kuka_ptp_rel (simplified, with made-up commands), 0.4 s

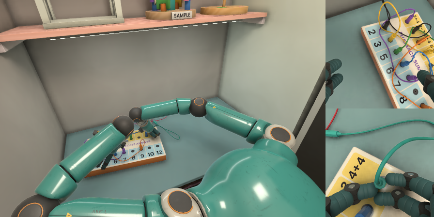R joints 135 14 -95 49 87 -100 -130, 617 18 52, 20 -45 -87, -97 -21 -11, 2, tips 0 -11 129, 12 15 133, -12 0 126. L joints 119 96 -60 133 80 -97 -159, 494 307 175, 51 24 -83, 67 -72 21, 107, tips 0 63 146, 12 -62 147, -12 -61 147. Torso joints 298. Base. Camera -77 373 716, 72 -44 -54, -55 -84 -4

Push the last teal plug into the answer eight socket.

R: PTP_REL {A1 2.15, A2 -1.46, A3 -2.95, A4 1.05, A5 -0.83, A6 -1.73, A7 1.98}
R: GRIP(35.1)
R: SET_thumb({thumb_x 0.0, thumb_y -17.0, thumb_z 0.1})
R: SET_index({index_x 0.0, index_y 15.6, index_z -1.7})
R: SET_middle({middle_x 0.0, middle_y 21.5, middle_z 3.0})
L: PTP_REL {A1 -0.58, A2 0.04, A3 -0.36, A4 0.20, A5 -0.47, A6 0.53, A7 0.20}
L: GRIP(107.8)
SET_torso({t1 3.7})
